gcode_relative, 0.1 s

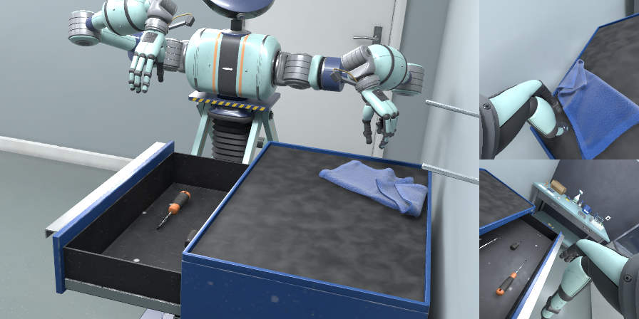R 517 -89 341, 0 0 -100, 100 0 0, 96, tips 15 -12 123, 21 106 124, 4 106 125, -13 107 122. L 455 516 250, 0 1 -100, -53 -85 -1, 13, tips 15 -27 125, 16 -67 126, 6 -43 74, -10 -40 66. Camera 1979 574 779, -89 -25 -38, -29 96 6

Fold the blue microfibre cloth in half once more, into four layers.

T2 G91 G1 X6.5 Y0.3 Z-2.8 A0.4 B-0.3 C0.0 S12.0
T2 M100 (thumb) 0.0 -1.5 0.0
